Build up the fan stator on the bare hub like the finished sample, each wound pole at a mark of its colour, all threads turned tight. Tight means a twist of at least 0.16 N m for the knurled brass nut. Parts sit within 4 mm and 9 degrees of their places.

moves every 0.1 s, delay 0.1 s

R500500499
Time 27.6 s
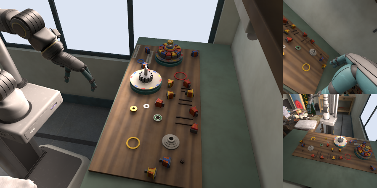C544 R453606373500600500595500468081t513490603i518589604m503590605e355571406

B503502501
B512508505
B524516511
B536524516
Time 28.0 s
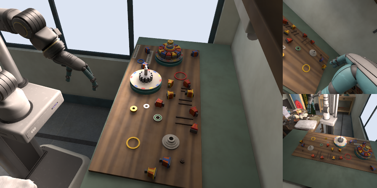C544 R456605375501600500595499468081t513490603i518589604m503590605e357571406

B545530520
B552534523
B556537525
B557538526
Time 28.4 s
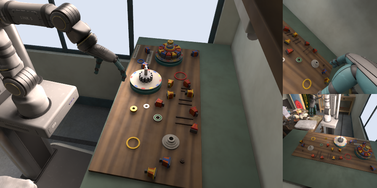C544 R479606387500600500597500474081t513490603i518589604m503590605e376571412

R501500500 B554537525
B549533522
B541527518
B531520514
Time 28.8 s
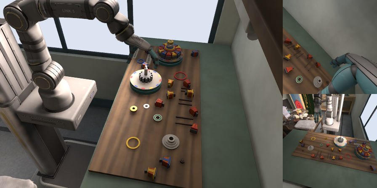C544 R505606403500600500598500480081t513490603i518589604m503590605e401571421

B518512509
hold
hold
hold
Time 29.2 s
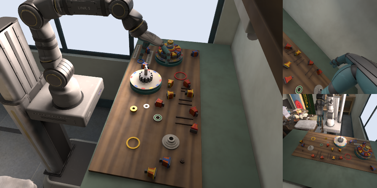C544 R513606409500600500598500482081t513490603i518589604m503590605e411571425

hold
hold
R501501499
R500506499e500507500
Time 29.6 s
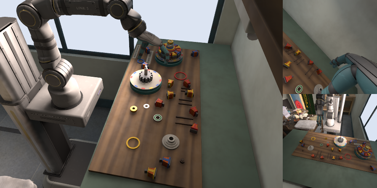C544 R512606408500600500598500482081t513490603i518589604m503590605e410571425

R500515499e500515500
R500525499e500523500
R501532499e499527500
R501533499e499528500
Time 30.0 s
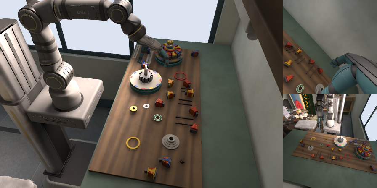C544 R512611408500600500598500482081t513490603i518589604m503590605e410574425

R501532500e500528500
R500529500e500528500
R500527500e500528500
R500524499e500528500
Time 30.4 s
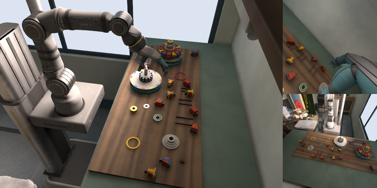C544 R512621408500600500598500482081t513490603i518589604m503590605e410583425

R501517499e501525500
hold
hold
hold
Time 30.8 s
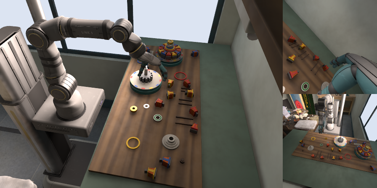C544 R512626408500600500598500482081t513490603i518589604m503590605e410591425

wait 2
Ri499500500m500494500
Ri497500500m500472495
Ri496500500m501453477
Ri496500500m502457463
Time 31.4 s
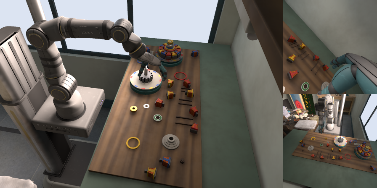C544 R512626408500600500598500482081t513490603i517589604m503580605e410591425

Rm503476467
Rm501492481
Rm500498493
Rm500499495
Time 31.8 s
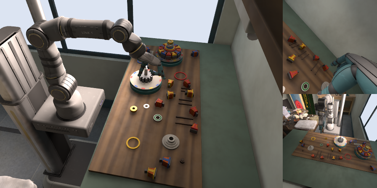C544 R512626408500600500598500482060t513490603i513588604m505537568e410591425

R501501497t500502501i500497501
R503504487500500501500t500508501i500492501
R506509472501501502500t500512501i500488501
R511519451501502504500t500512501i500490500
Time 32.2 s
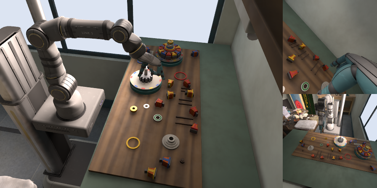C544 R512627408500600500598500482056t513491604i513584605m505536563e411591425

R514529433502503506500i500494499
R516536422502503507500t500505499i500494499
R515540417502503508500t500503498i500492499
R511542416502503507500t500507499i500497500
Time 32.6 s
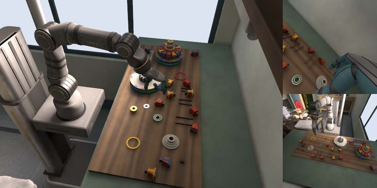C544 R516634390494600502598506480038t513504605i513572606m505536563e421592422

R506543415501503507500t500501500i500499500
R499545416501503508500t500505500i500493500m500500499
R492546418501503508500t500501500i500498500
R487547420502503509500t500504500i500499500
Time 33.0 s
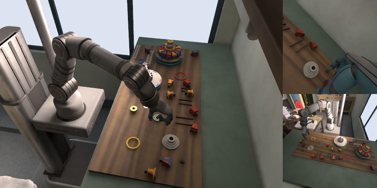C544 R519647364486599504596515477031t513508605i513567605m505536563e437598412

R484545425501503508500t500504500i500497500
R486540440501502506500t500511499i501488498m500500498
R489533457500502504500t500501500i500499500m500500501
R494521477500501502500t500499500i500505500m500500501
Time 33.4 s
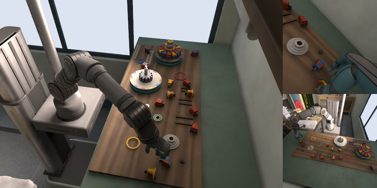C544 R514661340477597507594524475022t513514605i513561605m505536561e447608399

hold
hold
hold
hold
